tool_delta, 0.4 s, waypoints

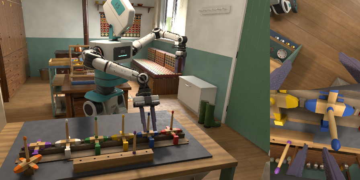R 90 494 899, 15 84 -52, 97 -1 26, 38. L 396 371 1726, 0 100 0, 58 0 81, 128. Base. Camera 630, 1 31 95, 100 -3 0

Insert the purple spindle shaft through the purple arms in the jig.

R491409514501506499500 L500500500500500500500 B500500500
